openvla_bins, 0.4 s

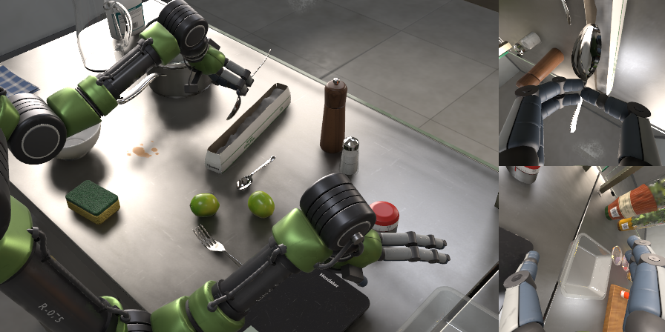R 227 154 992, 74 30 61, 67 -41 -62, 126, tips 0 -75 146, 12 74 147, -12 74 147. L -13 -166 1415, 69 50 53, -56 -9 82, 0, tips 0 7 128, 12 -6 130, -12 -8 130. Camera 916, -3 -76 -65

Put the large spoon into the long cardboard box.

128 128 128 128 128 128 255 128 128 128 128 128 128 128 128 128 131 148 144 122 124 124 0 128 128 128 128 128 128 128 128 128
